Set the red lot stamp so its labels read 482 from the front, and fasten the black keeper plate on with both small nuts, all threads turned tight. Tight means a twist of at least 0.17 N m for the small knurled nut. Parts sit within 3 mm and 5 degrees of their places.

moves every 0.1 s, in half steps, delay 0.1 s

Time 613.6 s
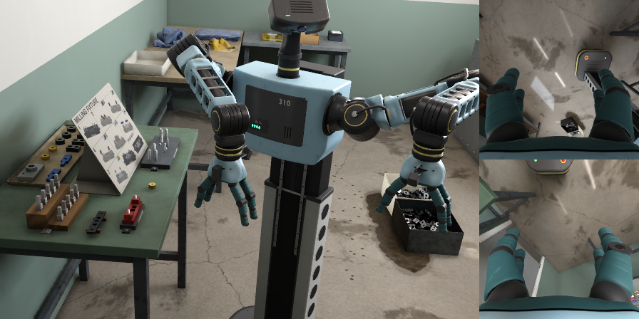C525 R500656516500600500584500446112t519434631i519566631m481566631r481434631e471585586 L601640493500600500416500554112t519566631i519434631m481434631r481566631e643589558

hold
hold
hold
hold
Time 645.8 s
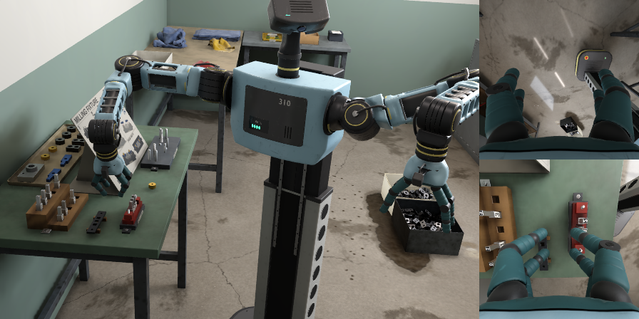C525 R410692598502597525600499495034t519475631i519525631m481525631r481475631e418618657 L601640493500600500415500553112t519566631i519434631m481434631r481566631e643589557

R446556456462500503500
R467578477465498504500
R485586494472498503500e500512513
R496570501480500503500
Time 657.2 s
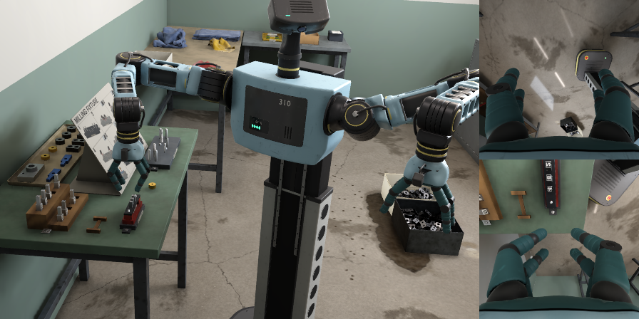C525 R430676581500600499600500496034t519475631i519525631m481526631r481474631e419614657 L601640493500600500415500553112t519566631i519434631m481434631r481566631e643589557

hold
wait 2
B497498499
B489493495
B477485489
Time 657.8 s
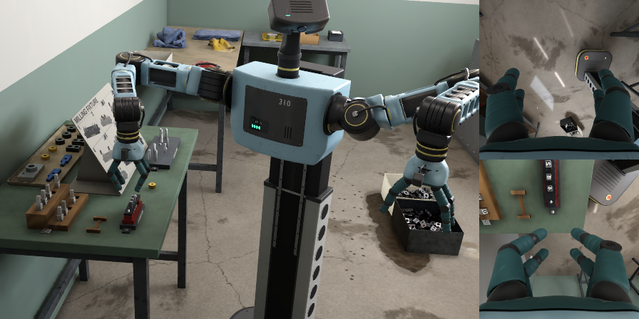C525 R430676581500600499600500495034t519475631i519525631m481526631r481474631e419614660 L601640493500600501415500553112t519566631i519434631m481434631r481566631e643589559

B464477483
B455470479
B449467477
B447466476
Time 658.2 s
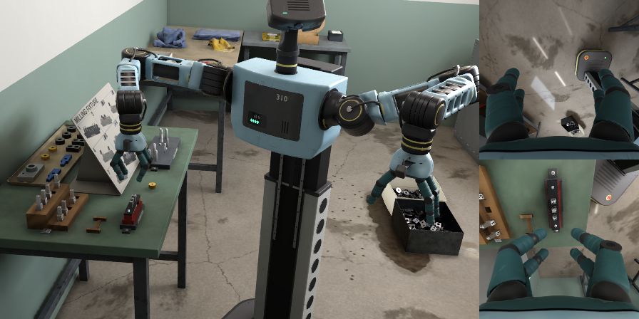C525 R428676611500600498599500490034t519475631i519525631m481526631r481474631e421615688 L593640513500600500419500558112t519566631i519434631m481434631r481566631e639589574

B448467476
B453470478
B461475482
B472482487
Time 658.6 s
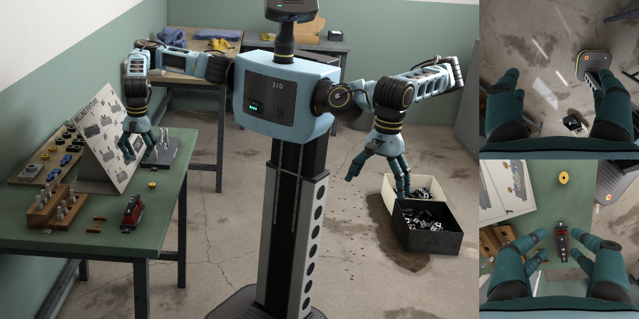C525 R427676638500600498599499484034t519475631i519525631m481526631r481474631e425614717 L586640532500600500422500563112t519566631i519434631m481434631r481566631e635589591

B484490493
hold
hold
hold
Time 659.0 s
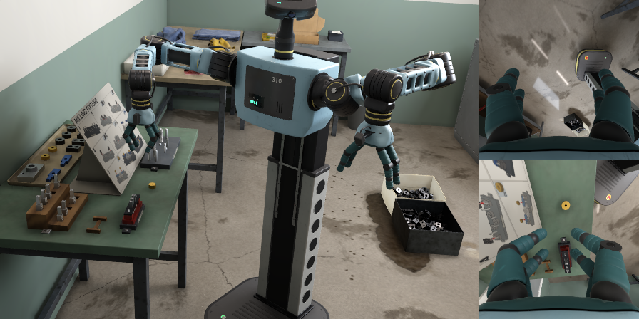C525 R428676648500600498598499482034t519475631i519525631m481526631r481474631e426614724 L585640538500600500423500564112t519566631i519434631m481434631r481566631e635589595

hold
hold
hold
R509526508500486500500
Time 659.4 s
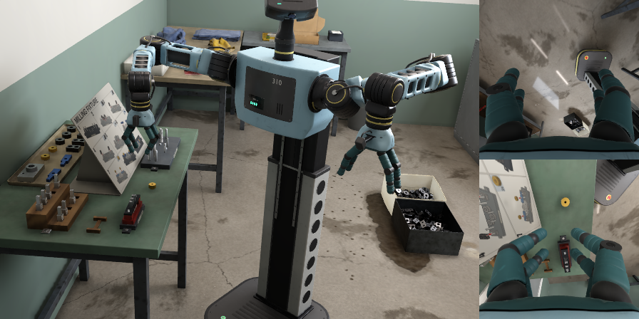C525 R428676646500600498598500482034t519475631i519525631m481526631r481474631e426614724 L585640537500600500423500564112t519566631i519434631m481434631r481566631e635589595

R517556509500470500500
R527588515501454502500
R529602521501446502500
R532612526501442502500
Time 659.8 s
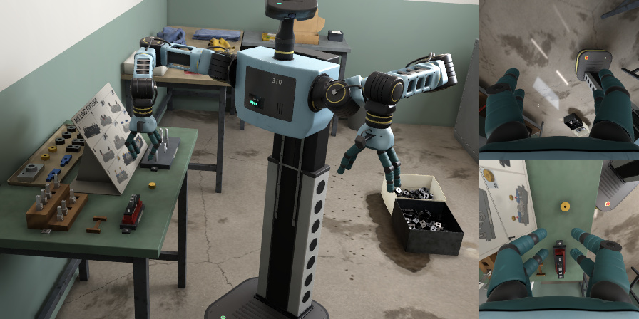C525 R430686648500600499600500500034t519475631i519525631m481526631r481474631e426617724 L585640537500600500423500564112t519566631i519434631m481434631r481566631e635589595

R532610526500442500500 L501498504
R527598522500452500500
R519580515500466500500e493512485
R512550509500482500500
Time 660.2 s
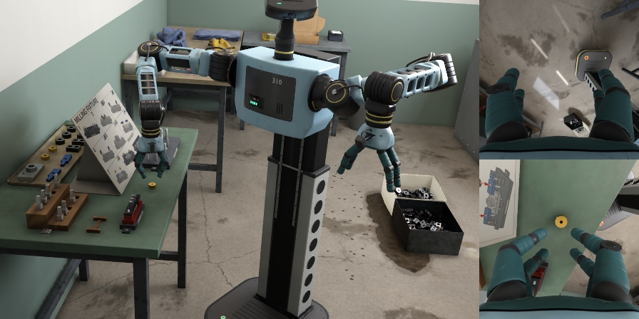C525 R435705652500600500595500532034t519475631i519525631m481526631r481474631e425621722 L585640537500600500423500564112t519566631i519434631m481434631r481566631e635589595

hold
R502504503498498501500
hold
hold
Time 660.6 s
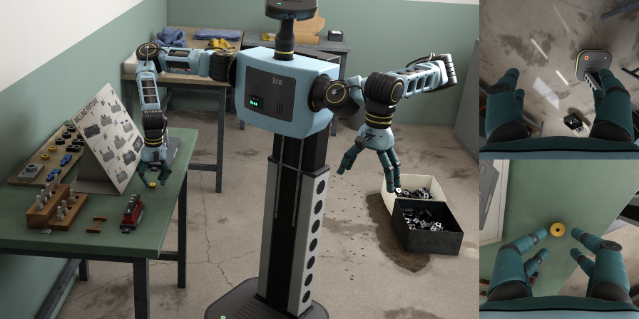C525 R436709652500600500593500537034t519475631i519525631m481526631r481474631e425621721 L585640537500600500423500564112t519566631i519434631m481434631r481566631e635589595

R499510498
R496520495
R496528495
R499526498
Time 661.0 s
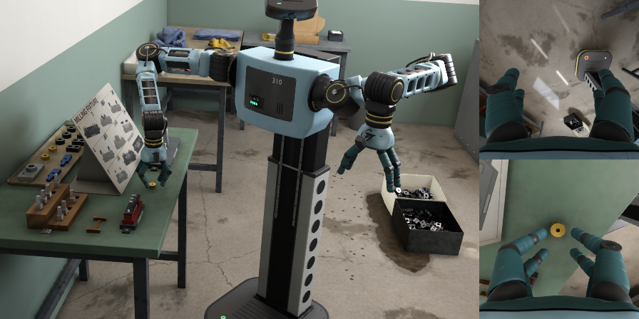C525 R436711652500600499593500537034t519475631i519525631m481526631r481474631e424622719 L585640537500600500423500564112t519566631i519434631m481434631r481566631e635589595

R501518502
R501512502500500500500
hold
hold
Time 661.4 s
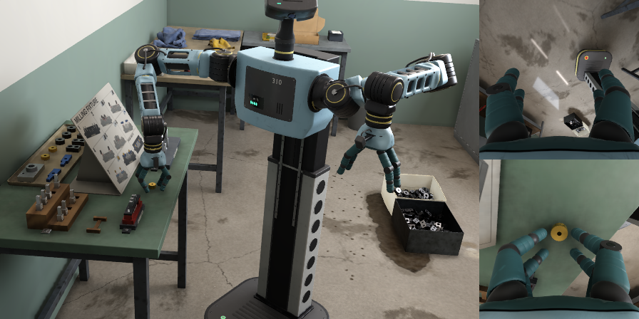C525 R436715652500600500593500537034t519475631i519525631m481526631r481474631e424623718 L585640537500600500423500564112t519566631i519434631m481434631r481566631e635589595

hold
Rt500505501i500495500m500494500r500506500
Rt500510501
Rt500504500m500494500
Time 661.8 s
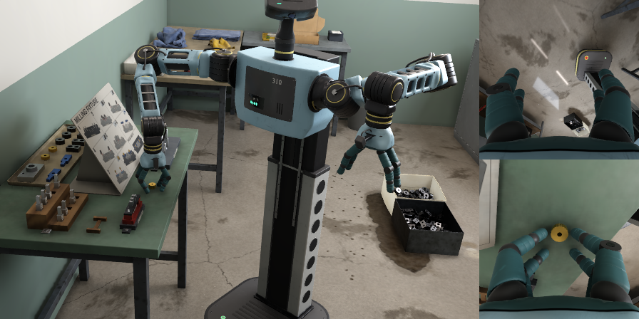C525 R436715651500600500593500537027t519479631i519522631m481522631r481478631e424623718 L585640537500600500423500564112t519566631i519434631m481434631r481566631e635589595

Rt500506500i500495500m500494500r500506500
Rt500502500i500499500m500497500r500503500
Rt500506498i500494498m500494498r500506498
Rt500509497i500489496m500490496r500510496
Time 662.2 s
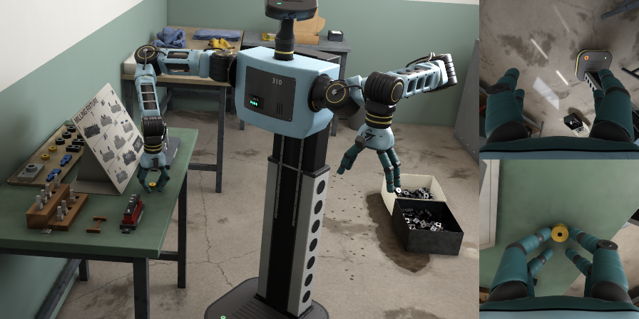C525 R436715651500600500593500537022t519482632i519521631m481517631r481483631e424623718 L585640537500600500423500564112t519566631i519434631m481434631r481566631e635589595

Rt500511496i500484495m500487495r500513495
Rt500509497i500485495r500510496
R501496502t500510496i500483494m500493497r500507497
R501490502i500484495m500497499r500503499
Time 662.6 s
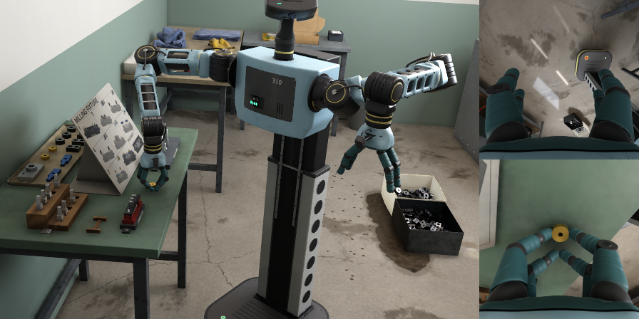C525 R436715651500600500593500537020t519484631i519520631m481507627r481493627e424623718 L585640537500600500423500564112t519566631i519434631m481434631r481566631e635589595

R501476502t500509497i500485495m500498499r500502499
R502466503500498500500i500486495
R502470503m500499500r500501500
hold
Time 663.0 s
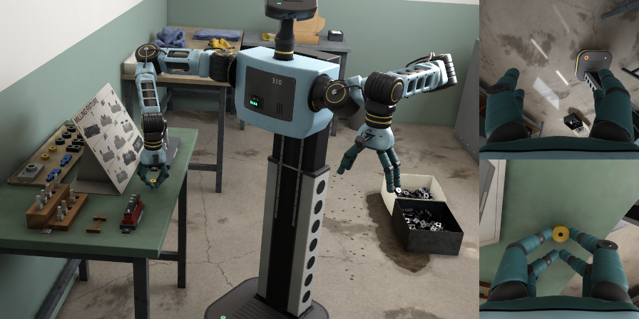C525 R436710652500600500593500537020t519484631i519520631m481507627r481493627e425622720 L585640537500600500423500564112t519566631i519434631m481434631r481566631e635589595

hold
hold
Rt500508498i500487496m500499500r500501500
R501492502500498500500t500507498i500488496m500501500r500499500
R501456502500492500500
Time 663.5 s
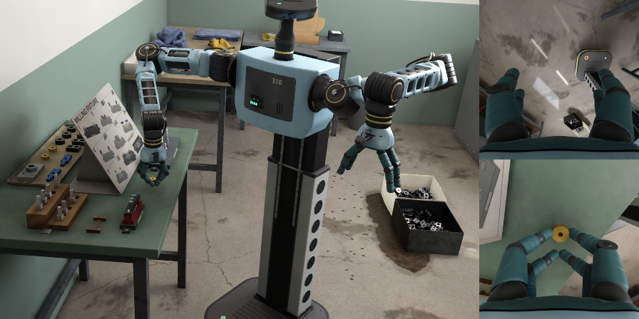C525 R436710652500600500593500538020t519484631i519520631m481507628r481493628e425622720 L585640537500600500423500564112t519566631i519434631m481434631r481566631e635589595

R503418500500486500500t500507498i500489497m500501500r500499500
R500398487500482500500t500506498i500490497m500502501r500498501
R500406470500480500500
R494434436500480500500e485470444
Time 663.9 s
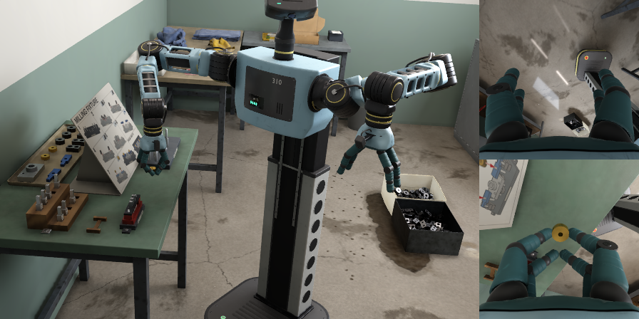C525 R436695650500600499589501546020t519484631i519520631m481509628r481491628e425619723 L585640537500600500423500564112t519566631i519434631m481434631r481566631e635589595

R491464406500478500500e479470406
R489484383502478499500
R488494376500476500500
R490496372500476500500
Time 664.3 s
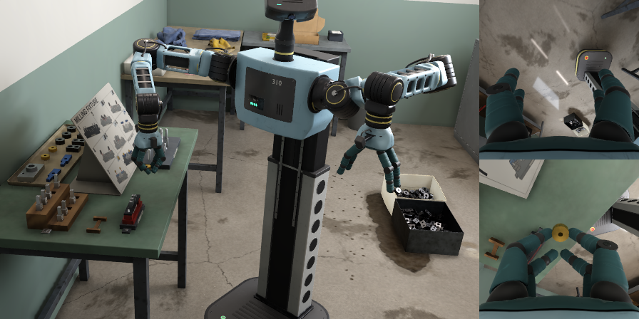C525 R434691632500600501582499557020t519484631i519520631m481509629r481490629e422614704 L584640537500600500423500564112t519566631i519434631m481434631r481566631e635590595

R490498374498476501500
R489498373498476501500
R489500373496476501500
R487502374496478501500
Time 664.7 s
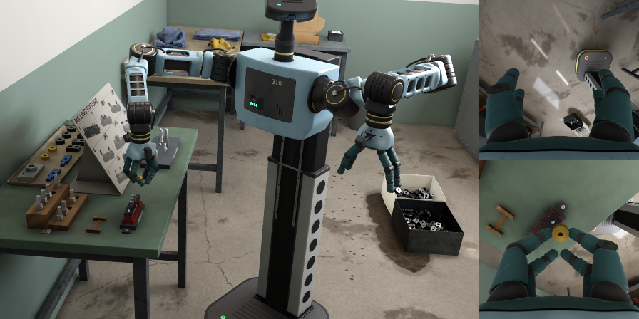C525 R432690610500600501573499569020t519484631i519520631m481509629r481490629e424615683 L585640537500600500423500564112t519566631i519434631m481434631r481566631e635590595

R489506383496480501500
R491522409498482501500
R494538439498484501500
R495546471498488501500
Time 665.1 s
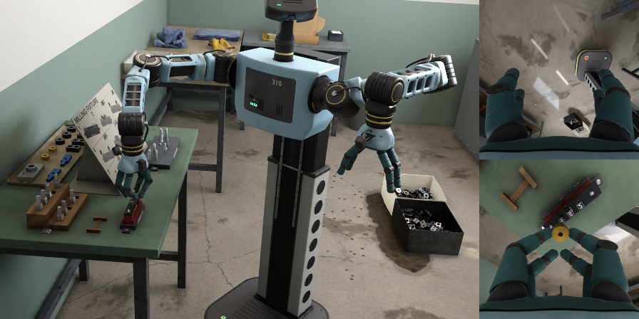C525 R431695591501600501564499577020t519484631i519520631m481509629r481490629e431619666 L585640537500600500423500564112t519566631i519434631m481434631r481566631e635590595

R497544490
R497528500
R498514504
hold
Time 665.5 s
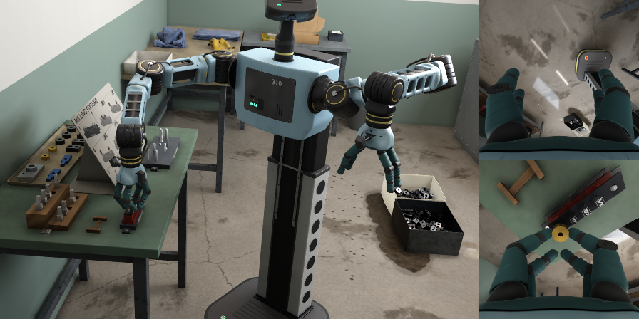C525 R430699590500600500562500578020t519484631i519520631m481509629r481490629e432622664 L585640537500600500423500564112t519566631i519434631m481434631r481566631e635590595

hold
hold
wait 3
R497498502
hold
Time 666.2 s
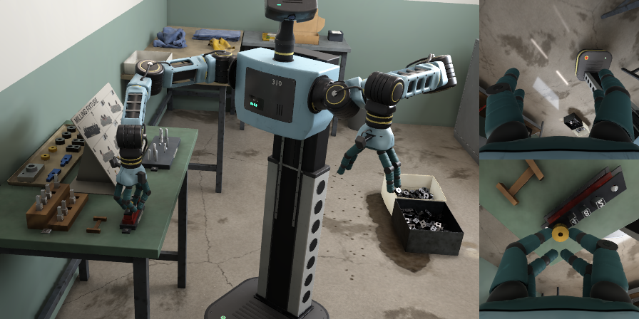C525 R430699591500600500562500578020t519484631i519520631m481509629r481490629e432623664 L585640537500600500423500564112t519566631i519434631m481434631r481566631e635590595

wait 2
R501498502
R500500500502500499500
hold
R500504500
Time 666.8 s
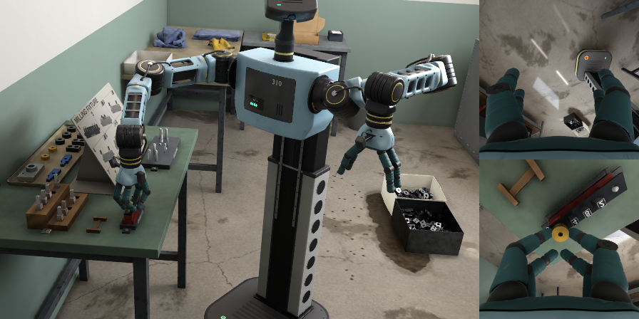C525 R430699590501600501562499578020t519484631i519520631m481509629r481490629e432623664 L585640537500600500423500564112t519566631i519434631m481434631r481566631e635590595

R500506500
R500508503
R500506503
R500506503498502501500
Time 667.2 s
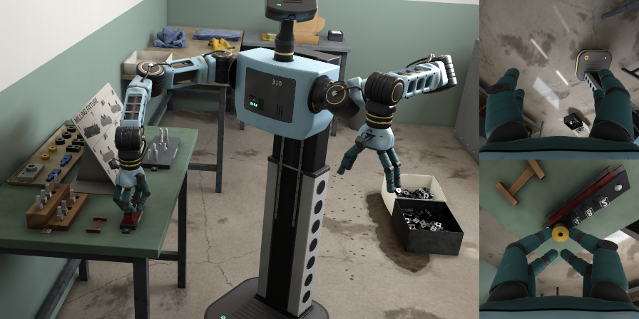C525 R430701590501600501562499578020t519484631i519520631m481509629r481490629e433624663 L585640537500600500423500564112t519566631i519434631m481434631r481566631e635590595

R498504501498516501500
R496502501500536500500
R490500497500574500500e507498490
R484500495500606500500e509498486
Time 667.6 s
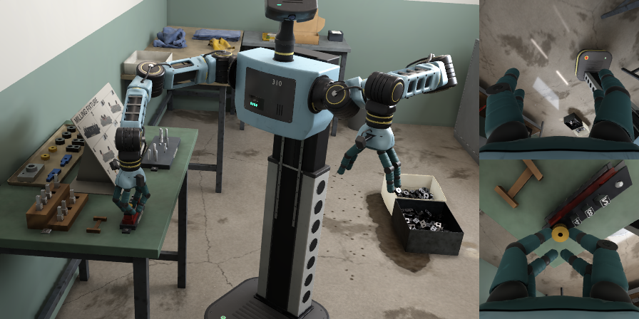C525 R429701590501600501572499570020t518484631i519520631m481509629r481490629e433624662 L585640537500600500423500564112t519566631i519434631m481434631r481566631e635590595

R479500496500630500500e509494488
R477500500500638500500i500489497m500499500r500501500e505502494
R476500505498644501500m500499499e500498503
R476500511498646501500t500507498r500501499e495500506
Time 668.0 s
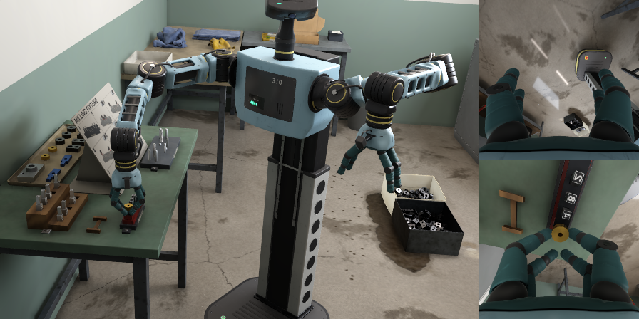C525 R426701589501600500600499503020t518484631i519520631m481509629r481491629e434623661 L585640537500600500423500564112t519566631i519434631m481434631r481566631e635589595

R479500516498646501500e493492510
R483500518499636498500t500506498
R489500516499596498500
R493500510500552500500
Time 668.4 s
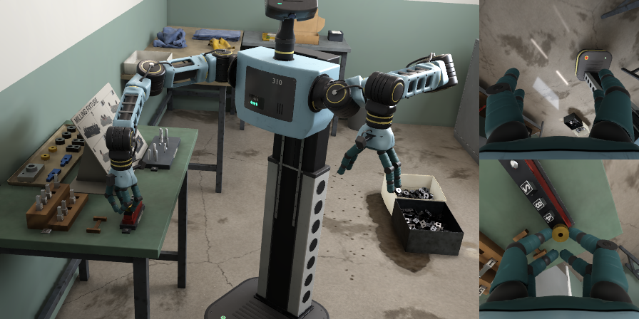C525 R423701590501600499569499428020t518484631i519520631m481508628r481492628e432622664 L585640537500600500423500564112t519566631i519434631m481434631r481566631e635589595

hold
Ri500488496
R500500503t500506498i500487496m500499500r500501500
Rt500505499i500490497
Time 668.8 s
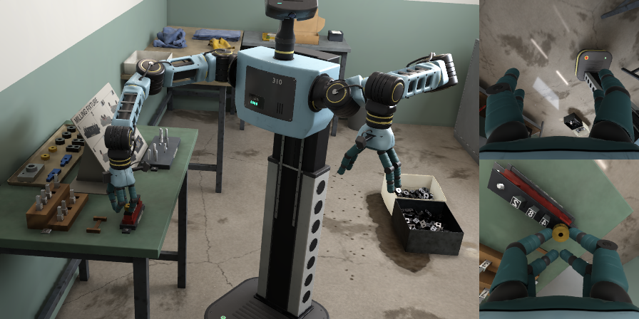C525 R422701591500600499559499419021t518484631i519521631m481508628r481492628e432622664 L585640537500600500423500564112t519566631i519434631m481434631r481566631e635589595

Rt500502499i500497499m500499500r500501500
Rt500499500i500501500m500502500r500498500
Rt500497500i500503500m500504500r500496500
Rt500495500i500504500m500506500r500494500
hold
Rt500497500i500502500m500505501r500495501
Ri500498500m500506502r500494502
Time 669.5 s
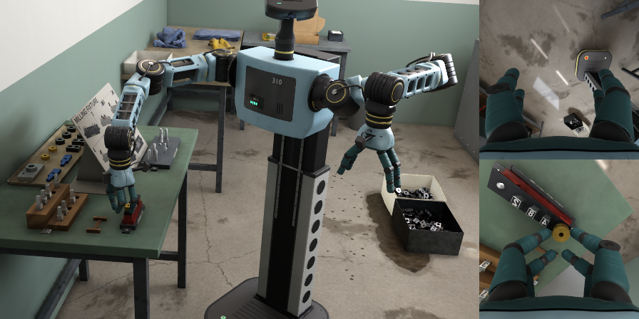C525 R422701591500600499559499419030t518479631i519525631m481513628r481486628e432622664 L585640537500600500423500564112t519566631i519434631m481434631r481566631e635589595

R501498502500492500500m500507503r500493503
R508498497500450500500m500506502
R516498491501402502500r500496502
R523498490501366502500m500503501r500497501
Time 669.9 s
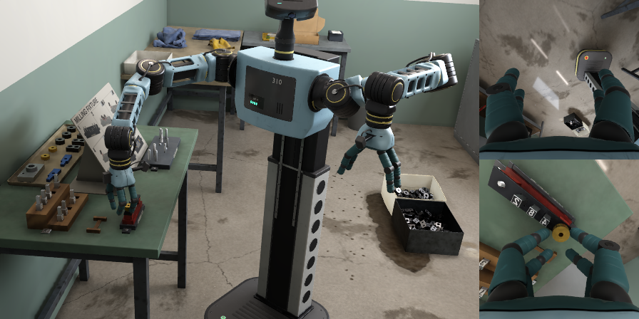C525 R423701590500600499570499428028t518479631i519523631m481519630r481480630e433622663 L585640537500600500423500564112t519566631i519434631m481434631r481566631e635589595

R525498493501352502500
R524498499500348500500
R524498505500348500500t500505500i500494500m500496500r500505500
R523500510500350500500m500495500
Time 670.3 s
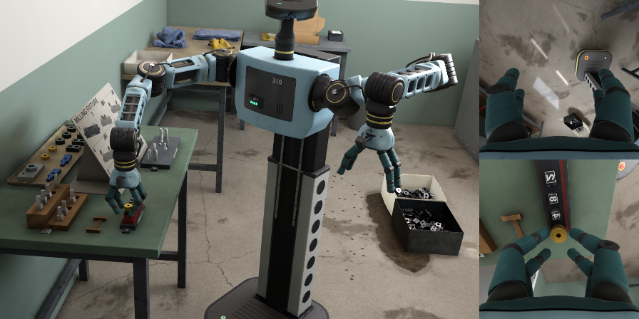C525 R427701589500600500600500507028t518479631i519522631m481521631r481479631e433623662 L585640537500600500423500564112t519566631i519434631m481434631r481566631e635589595

R520500513500366500500t500502500m500495500
R509500506500448500500t500503499i500496499m500497499r500503499
R494498499500544500500t500511496i500485494m500487495r500514495
R484498495500616500500t500519492i500475488m500477488r500524488e509496486
